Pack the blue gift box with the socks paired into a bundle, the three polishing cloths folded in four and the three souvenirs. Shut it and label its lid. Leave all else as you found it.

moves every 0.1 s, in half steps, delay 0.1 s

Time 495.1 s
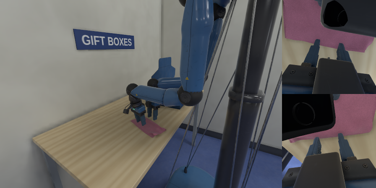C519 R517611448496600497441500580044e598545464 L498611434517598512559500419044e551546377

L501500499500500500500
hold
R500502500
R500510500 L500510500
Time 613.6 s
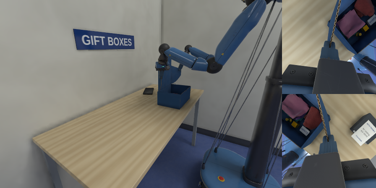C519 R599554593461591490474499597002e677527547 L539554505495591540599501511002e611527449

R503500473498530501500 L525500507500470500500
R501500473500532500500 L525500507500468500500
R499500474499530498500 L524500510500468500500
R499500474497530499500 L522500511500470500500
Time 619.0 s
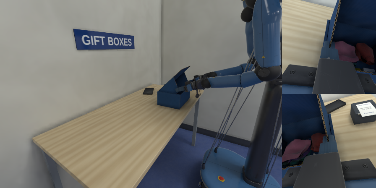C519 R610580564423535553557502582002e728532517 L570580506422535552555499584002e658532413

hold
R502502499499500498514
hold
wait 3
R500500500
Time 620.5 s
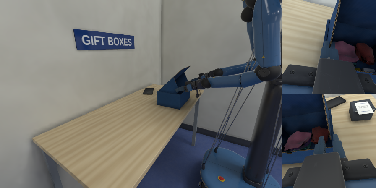C519 R619575558423541549552495585024e739528517 L570580506422535551555499584002e658532413

R513480508508482480503
R514480510511482480500
R515478511511480480503
R515476514510480479500
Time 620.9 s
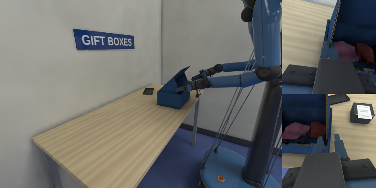C519 R622571559424548543541484590027e741526510 L570580506422535552555499584002e658532413

R516476516508480477503
R515474514510478476500
R515472514510478476504
R515474514510478476500
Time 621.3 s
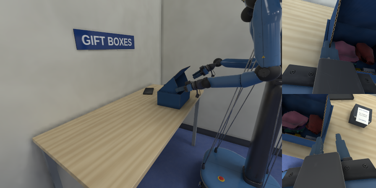C519 R626565563427560534520471594037e738526503 L570580506422535552555499584002e658532413

R514474513508478477503
R508474509508480477500
R506474505510480476503
R499472506513478476500
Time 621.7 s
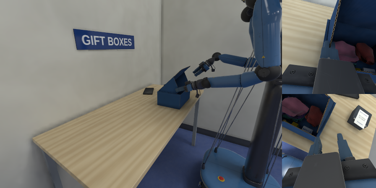C519 R628560565433569527501464593040e732528502 L570580506422535552555499584002e658532413

R490468507517476479503
R480466509517474479500
R471464515516474477503
R460460520514474478500
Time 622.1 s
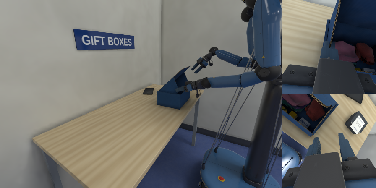C519 R626552567442578524475455585049e724532508 L570580506422535551555499584002e658532413

R456460524515474480503
R454462522517474479500
R453464520517474479503
R455468519517476479500
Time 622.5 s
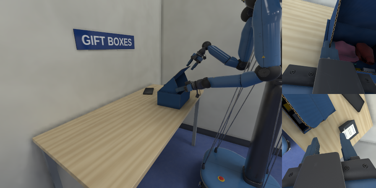C519 R616544572450584523451451572055e706535521 L570580506422535551555499584002e658532413

R461474517517476479503
R469482512517474479500
R476488504515474480500
R476494487507484485500
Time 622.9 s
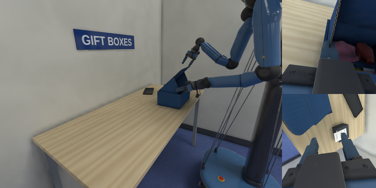C519 R608539575460588525430453554058e690534530 L570580506422535551555499584002e658532413

R472498466
R466502448501500497500
R464504437498500497500
R462504434
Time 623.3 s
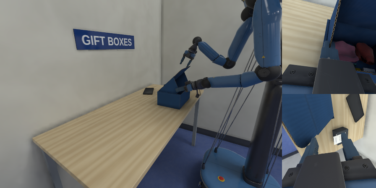C519 R601539567464590525425456550058e684532530 L571580506422535551555499584002e658532413

R464506437498500497500
R467506442
R473506451498500497500
R485504471
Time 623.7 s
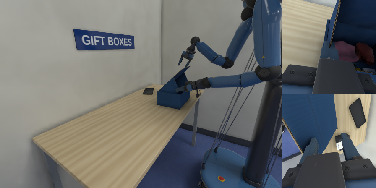C519 R594540553466591524424459551058e679531528 L570580506422535551555499584002e658532413

R496500491
hold
hold
hold
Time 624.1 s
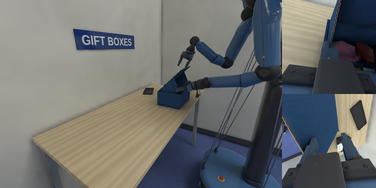C519 R593540551467591523424460551058e677531527 L570580506422535551555499584002e658532413

hold
R498500501
hold
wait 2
R499502496
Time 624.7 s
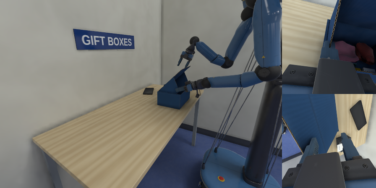C519 R592540551467591523424460551058e677531527 L570580506422535551555499584002e658532413

R502504492
R504506492
R507508493
R509512492
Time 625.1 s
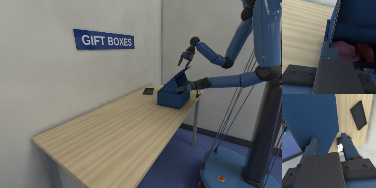C519 R593541550466591523424459551058e678531526 L571580506422535552555498584002e658532413

R509516492
R508518494497500499500
R508520494
R507522495499500498500
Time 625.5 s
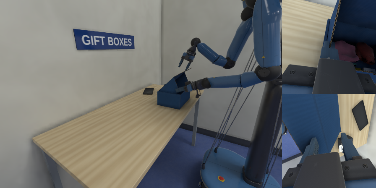C519 R594543549466591523424460551058e681532526 L571581506422536551555499584002e658532413

R504524495 L499496503
R504526495499500498500
R502526496
R501524497
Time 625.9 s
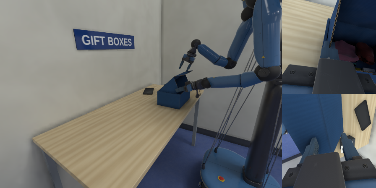C519 R595546548468592522424461552058e683532525 L570580506422536551554498584002e658532413

R499522498
hold
hold
hold
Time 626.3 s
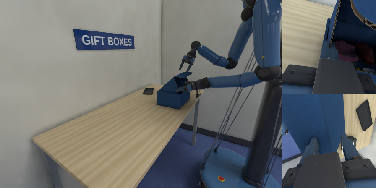C519 R595549548468592522424461552058e684533525 L570580506422536551554498584002e658532413

R500512500499500498500 L502498499500500500490
R500520500499500498496
R503524498
R507524495499500498500
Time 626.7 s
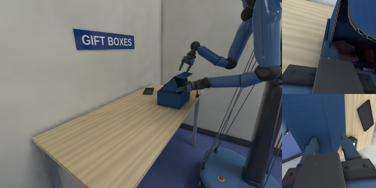C519 R595551548469593522423462552058e684533525 L570580506422536551554498584002e658532413

R503526498491500487500
R498528501484500477496
R497526502
R497520502500500500495
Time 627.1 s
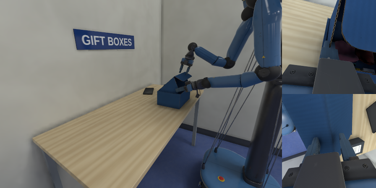C519 R596555548478597514420474554050e680532526 L571580506422535551554498584002e658532413

R500516500507500510500
R501514502511500516497
R499512503514500520500
R498512504515500521497
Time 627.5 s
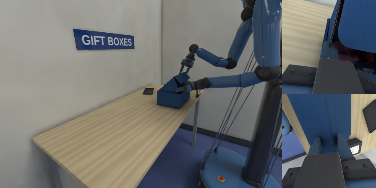C519 R595557548470593520423464552041e684533526 L570580506422536551554498584002e658532413

R495512503514500520500
R495510503513500518500 L501498502
R495510503513500518500
R495510503511500516500
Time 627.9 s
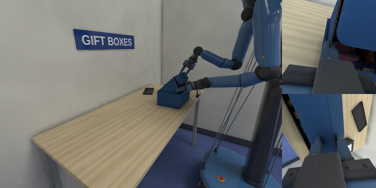C519 R595557548457586529429448548038e693534524 L570580506422536551554498584002e658532413

R498508504507500510500
hold
hold
hold
hold
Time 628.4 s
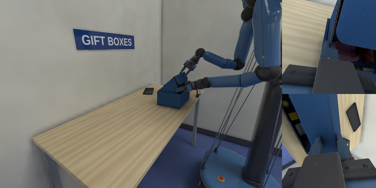C519 R594558548452582532432442546038e698535523 L570580506422536551554498584002e658532413

R498508504505500507497
R496508505508500511495
R498508504509500513500
R497508502508500511500 L501498502500502500514
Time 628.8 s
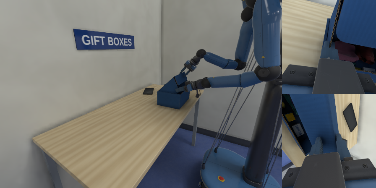C519 R594558549447577535436437543035e700535523 L570580506422536551554498584002e658532413

R498508501505500507500
hold
R498508501500500500500
hold
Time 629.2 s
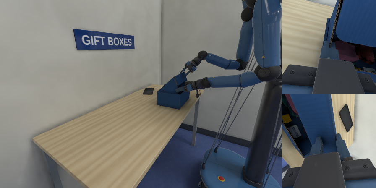C519 R594558549444574538439432541034e704535522 L570580506422536551554499584010e658532413

R499504503 L502502499500500500500
L502500499
L509496492
L519490482500500500503
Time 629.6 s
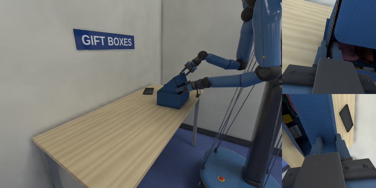C519 R594558549444574537439432541034e704535522 L571580506422536551554498584016e658532413

L531486471
L539480465500500500504
L539480468
L531484474
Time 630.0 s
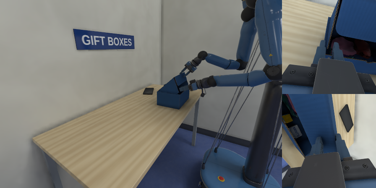C519 R594558549444574537439432541034e704535522 L578576499422536551554498584020e661529405

L516492484
hold
hold
hold
hold
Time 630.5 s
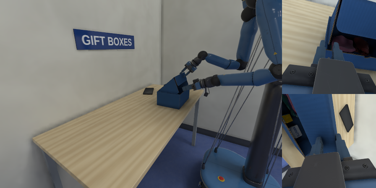C519 R594558549444574537439432541034e704535522 L581575496422536551554498584020e662527399

L499500503
hold
hold
hold
R503508501502502503500
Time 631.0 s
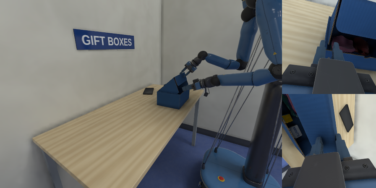C519 R594558549444574537439432541034e704535522 L582575496422536551554498584020e662527399

R506514498505502507500
R509520496507500510500
R511524495509500513500
R511526495509500513500
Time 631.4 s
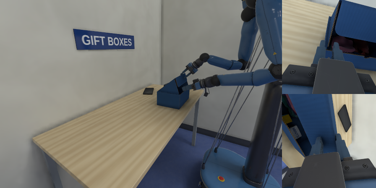C519 R595561548440569540443427538034e708535522 L581575496422536551554498584020e662527399

R509526496509500513500
R509526496509500513500
R509526496507502514500
R508524497507502514500
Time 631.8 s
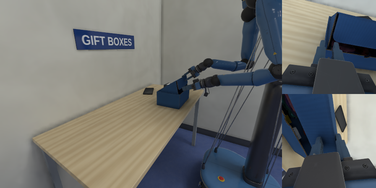C519 R598566546433560544450420533034e716534523 L581575496422536551554498584020e662527399

R506522498508500511500
R503514498505500507500
R500506500
hold
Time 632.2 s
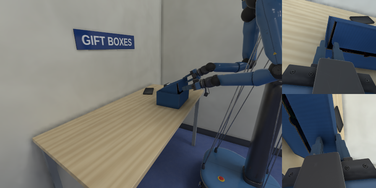C519 R599569545429553547456415530034e720534523 L582575496422536551554498584020e662527399

hold
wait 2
R498504504505502507496
R496506505509502513500
R499512503510500515500
